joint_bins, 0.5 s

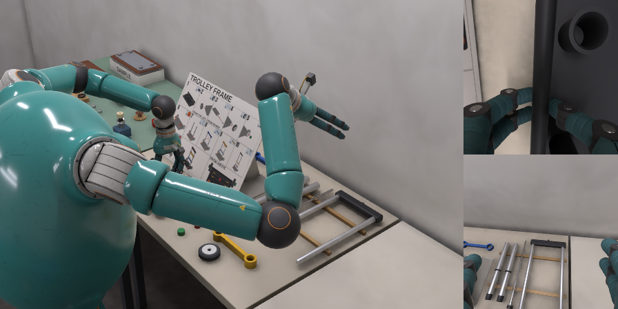R joints 51 64 -9 119 56 -88 128, 543 -297 1142, 77 8 -64, 11 -99 0, 126, tips 0 -75 146, 12 74 147, -12 74 147. L joints 65 53 -69 108 71 -82 64, 409 164 818, 1 -1 -100, -100 7 -1, 9, tips 0 13 144, 12 -13 145, -12 -13 145. Torso joints 485. Base. Camera -458 -1126 1823, 56 64 -52, 75 -66 -1

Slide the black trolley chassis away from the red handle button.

128 128 128 128 128 128 128 255 128 128 128 128 128 128 128 128 128 125 162 143 143 145 125 124 0 128 128 128 128 128 128 128 128 128 128 128 128 128
